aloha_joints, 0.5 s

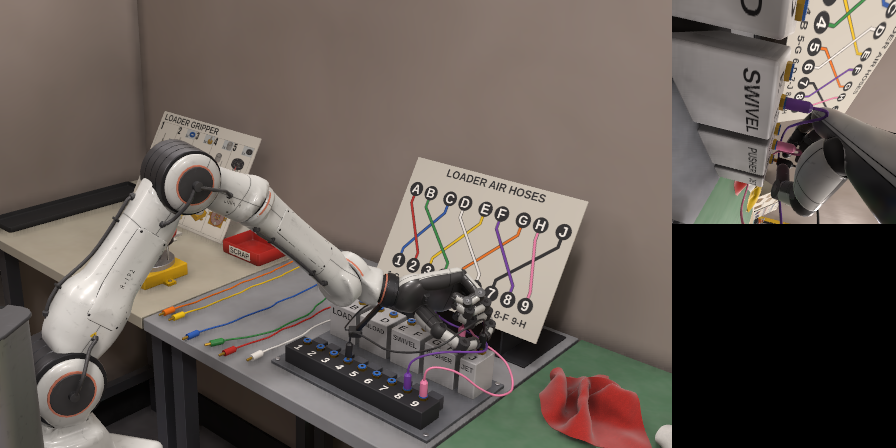R joints 40 32 102 72 -51 -95, 493 -622 111, -40 -83 -40, 87 -48 13, 4, tips 24 48 154, 25 85 156, 9 62 99, -14 57 89, -30 56 81. Torso joints 467. Base. Camera -938 -658 890, 91 21 -36, 23 -97 2
[0.707, 0.552, 1.788, 1.249, -0.889, -1.657, 0.03, 0.024, 0.048, 0.154, 0.025, 0.085, 0.156, 0.009, 0.062, 0.099, -0.014, 0.057, 0.089, -0.030, 0.056, 0.081, 0.467, 0.000, 0.000, 0.000]

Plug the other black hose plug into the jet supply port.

[0.707, 0.543, 1.780, 1.268, -0.856, -1.755, 0.06, 0.024, 0.045, 0.155, 0.025, 0.087, 0.156, 0.008, 0.062, 0.106, -0.014, 0.057, 0.094, -0.030, 0.055, 0.085, 0.467, 0.000, 0.000, 0.000]
